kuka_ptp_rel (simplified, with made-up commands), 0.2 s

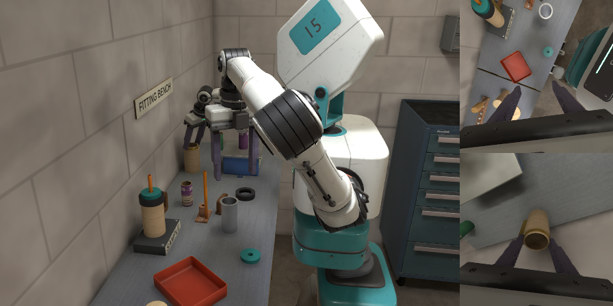R joints 103 62 -105 62 -94 71 -148, 592 -570 129, 31 -18 -93, 50 86 0, 63. L joints 155 37 -108 111 -35 95 8, 287 140 353, 0 0 -100, -87 -50 0, 78. Torso joints 354. Base. Camera 161 956 748, 15 -91 -39, -99 -16 -1

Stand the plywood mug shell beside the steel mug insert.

R: PTP_REL {A1 1.07, A2 0.22, A3 0.20, A4 1.59, A5 -0.51, A6 1.26, A7 1.22}
R: GRIP(52.7)
L: PTP_REL {A1 0.05, A2 0.10, A3 0.01, A4 0.08, A5 0.01, A6 0.01, A7 0.02}
